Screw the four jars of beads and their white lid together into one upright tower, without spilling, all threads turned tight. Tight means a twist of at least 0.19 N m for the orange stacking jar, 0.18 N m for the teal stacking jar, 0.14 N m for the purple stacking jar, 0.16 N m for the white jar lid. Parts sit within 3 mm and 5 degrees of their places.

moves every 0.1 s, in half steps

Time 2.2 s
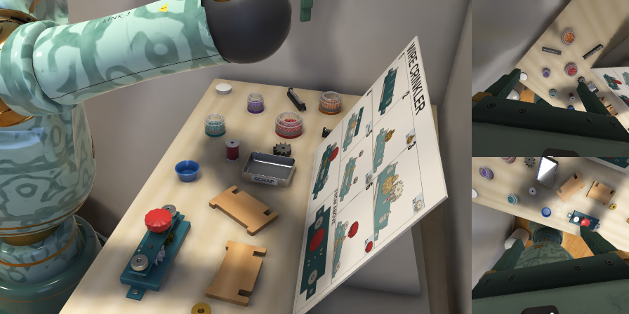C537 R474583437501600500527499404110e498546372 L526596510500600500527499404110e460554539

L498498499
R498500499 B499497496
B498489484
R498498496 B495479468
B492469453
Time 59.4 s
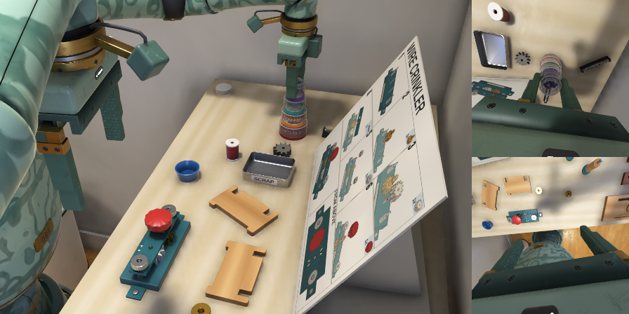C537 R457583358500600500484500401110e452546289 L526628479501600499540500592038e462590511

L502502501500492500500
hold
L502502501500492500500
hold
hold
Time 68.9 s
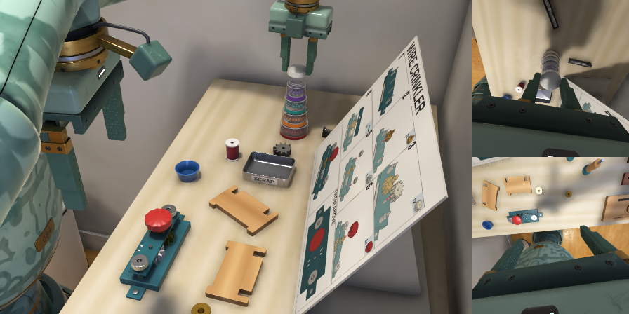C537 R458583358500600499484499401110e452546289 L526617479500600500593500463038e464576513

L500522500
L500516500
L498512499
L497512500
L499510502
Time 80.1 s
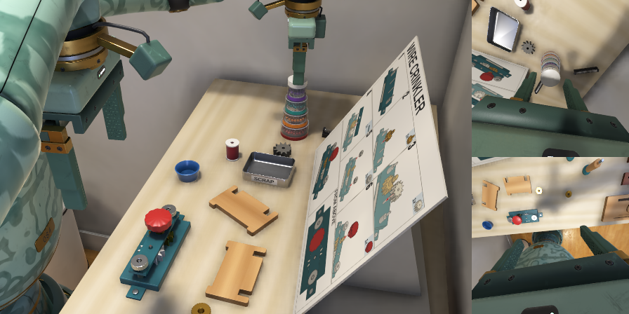C537 R458583358500600499484499401110e452546289 L526617479500600500509500600053e464584511

L482422497
L469418491e492430517
L459424488e484428521
L456432489e481438518
L463448489e482452514
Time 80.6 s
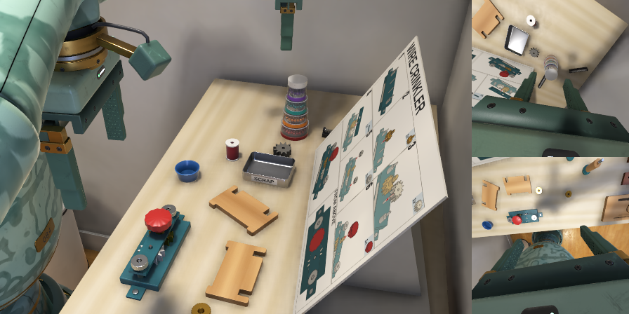C537 R458583358500600499484499401110e452546289 L518598477500600500509500600053e462569515

L471462492e485460509
L481478495
L491490498
hold
hold
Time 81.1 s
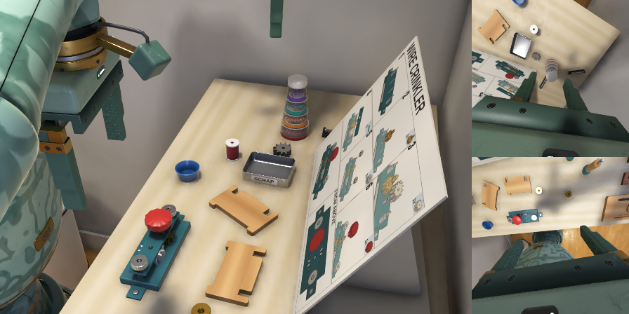C537 R458583358500600499484499401110e452546289 L514593476500600500509500600053e460563516

hold
hold
hold
hold
hold
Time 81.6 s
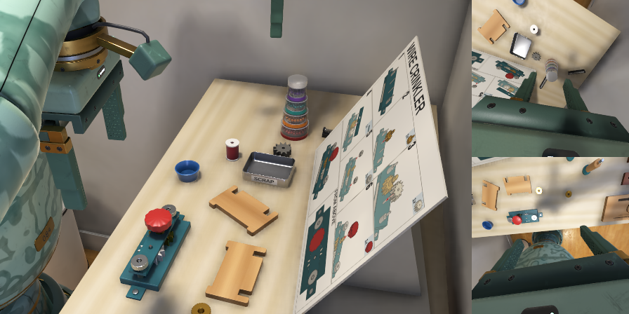C537 R458583358500600499484499401110e452546289 L515593476500600500509500600053e460563516

hold
hold
hold
hold
hold
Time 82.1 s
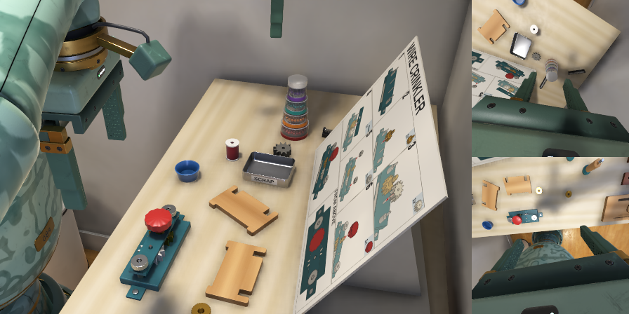C537 R458583358500600499484499401110e452546289 L515593476500600500509500600053e460563516

done
